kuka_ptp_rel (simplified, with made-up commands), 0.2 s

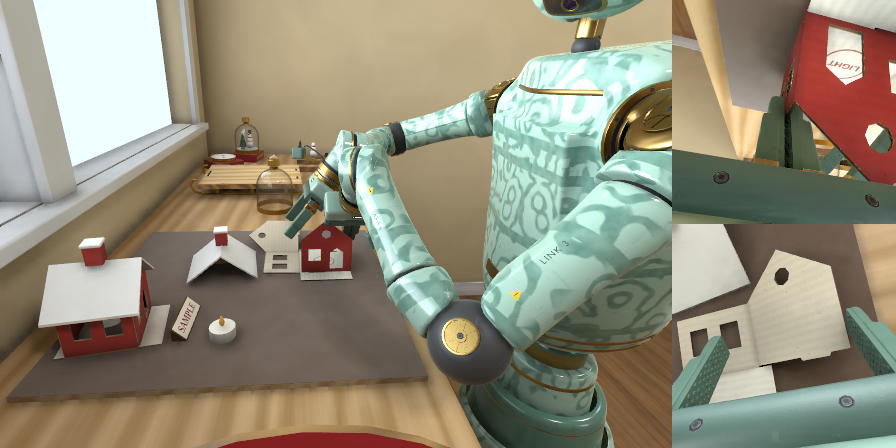R joints 73 40 -76 114 63 -90 -87, 560 -132 64, 61 12 -79, 14 -99 -5, 101. L joints 51 14 -50 111 88 -102 20, 432 -60 76, 9 -61 -78, 99 15 0, 3. Torso joints 285. Base. Camera 445 644 382, 2 -93 -38, -100 -3 3

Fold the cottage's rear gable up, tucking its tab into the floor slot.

R: PTP_REL {A1 0.81, A2 0.04, A3 0.36, A4 -0.03, A5 1.22, A6 -0.52, A7 -0.19}
R: GRIP(100.4)
L: GRIP(4.2)
